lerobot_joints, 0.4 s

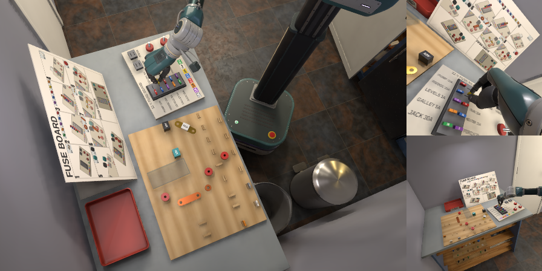R joints -30 48 15 113 13 -65 62, 375 -468 65, 4 -4 -100, 70 -71 6, 0, tips 15 39 124, 16 54 126, 7 45 63, -10 43 56, -22 41 51. Torso joints 872. Base. Camera 839 -220 1045, -32 -3 -95, -33 94 8
{"j1.pos": -29.7, "j2.pos": 47.5, "j3.pos": 15.0, "j4.pos": 113.2, "j5.pos": 13.4, "j6.pos": -64.5, "j7.pos": 62.0, "grip.pos": 0, "thumb_x.pos": 15.1, "thumb_y.pos": 38.9, "thumb_z.pos": 124.3, "index_x.pos": 16.4, "index_y.pos": 54.3, "index_z.pos": 125.9, "middle_x.pos": 6.7, "middle_y.pos": 45.4, "middle_z.pos": 62.6, "ring_x.pos": -10.4, "ring_y.pos": 43.2, "ring_z.pos": 55.6, "little_x.pos": -21.9, "little_y.pos": 41.4, "little_z.pos": 50.8, "t1.pos": 871.9, "forward.pos": 0.0, "left.pos": 0.0, "turn_left.pos": 0.0}

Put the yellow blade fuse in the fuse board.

{"j1.pos": -28.9, "j2.pos": 47.2, "j3.pos": 14.1, "j4.pos": 112.4, "j5.pos": 12.9, "j6.pos": -64.1, "j7.pos": 62.0, "grip.pos": 0, "thumb_x.pos": 15.9, "thumb_y.pos": 47.4, "thumb_z.pos": 122.1, "index_x.pos": 17.9, "index_y.pos": 44.6, "index_z.pos": 122.5, "middle_x.pos": 6.7, "middle_y.pos": 44.5, "middle_z.pos": 63.1, "ring_x.pos": -10.6, "ring_y.pos": 43.6, "ring_z.pos": 55.4, "little_x.pos": -21.4, "little_y.pos": 41.3, "little_z.pos": 50.8, "t1.pos": 871.9, "forward.pos": -0.2, "left.pos": -0.1, "turn_left.pos": 0.0}
